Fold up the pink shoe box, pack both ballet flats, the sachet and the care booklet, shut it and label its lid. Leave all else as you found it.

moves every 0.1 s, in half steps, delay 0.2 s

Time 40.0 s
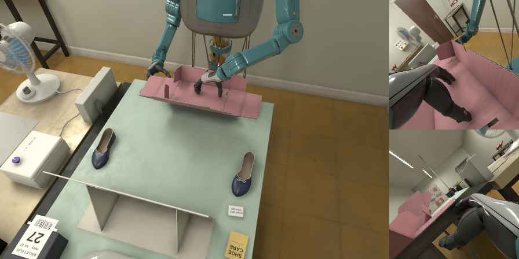C551 R454718514559501419420489441070t515504624i521589626m504589625e474668599 L513707473498600501595502469084t515503625i521404625m504403626e595652501

R496488500498496506500
R492466499491488513500
R490452497487482521500
R488450497482478527500
R488454495480476533500
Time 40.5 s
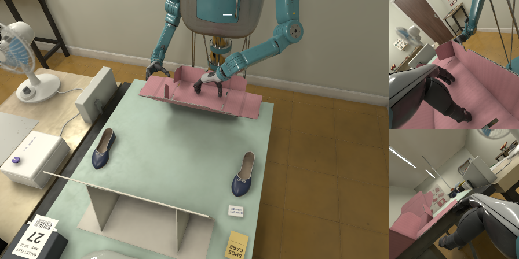C551 R454715514562501422423484439070t515504624i521589626m504589625e473668600 L513707474499600501595502469084t515503625i521404625m504403625e595652501

R491460491475472536500 Lt500500499
R493466489473470538500 Lm499494501
R493468485473468540500
R495468482473468540500i501501500
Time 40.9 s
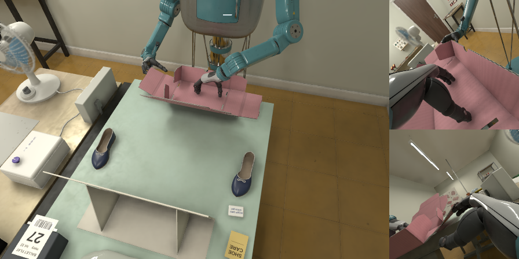C551 R452705513575507435444455430070t515504624i521589626m504589625e462668598 L513707474499600501595502469084t515503624i521404625m504403625e595652501

R497468480473468540500
R502468478475468542500 Lt500500501
R504468478475470542500e450488472 Lm499495501
R506468476477474545500i501502500 Lt500499501
